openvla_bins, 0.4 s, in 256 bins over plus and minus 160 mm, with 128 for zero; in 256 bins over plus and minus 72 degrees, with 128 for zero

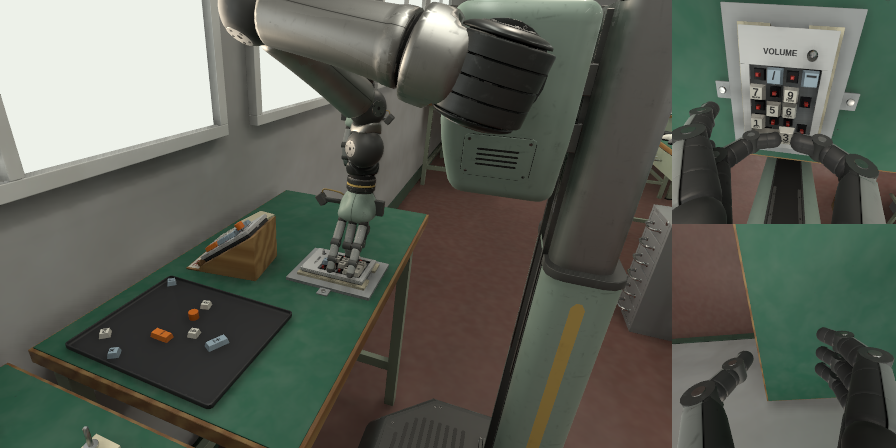R 67 -195 1174, -2 91 41, -38 38 -84, 72, tips 0 -45 145, 23 44 147, 0 44 147, -23 44 147. L 41 68 887, -7 94 33, 38 -28 88, 9, tips 0 16 129, 23 -78 145, 0 -10 131, -23 -88 141. Base. Camera 479, 3 -91 -41

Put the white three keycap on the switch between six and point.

128 128 128 128 128 128 145 128 128 128 128 128 128 128 128 128 128 128 128 126 138 133 128 128 128 0 128 130 130 128 128 128 128 126 130 128 128 128 128 128 128
